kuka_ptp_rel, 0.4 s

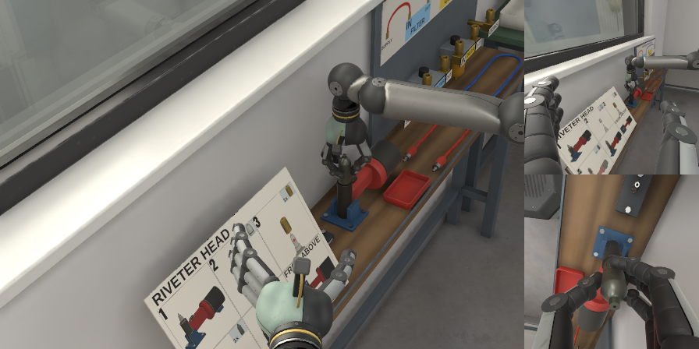R joints 24 1 -2 73 18 -96 -27, 598 -258 148, 0 -1 -100, 98 19 0, 22, tips 0 -18 144, 23 7 143, 0 22 147, -23 7 143. L joints -19 57 29 105 -60 47 116, 464 334 484, 41 -91 -7, -90 -39 -21, 126, tips 0 76 145, 23 -74 147, 0 -74 147, -23 -74 147. Torso joints 924. Base. Camera 190 906 1127, 37 -69 -62, -91 -42 -8

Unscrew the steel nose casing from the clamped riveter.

R: PTP_REL {A1 -0.51, A2 -0.31, A3 5.20, A4 0.80, A5 -23.02, A6 -0.08, A7 -29.00}
R: GRIP(7.3)
R: SET_thumb({thumb_x 0.0, thumb_y -9.9, thumb_z 4.5})
R: SET_index({index_x 0.0, index_y 3.9, index_z 0.8})
R: SET_middle({middle_x 0.0, middle_y 7.6, middle_z 2.4})
R: SET_ring({ring_x 0.0, ring_y 3.6, ring_z 0.9})
L: PTP_REL {A1 -0.14, A2 -0.01, A3 0.16, A4 -0.03, A5 -0.06, A6 0.11, A7 -0.08}
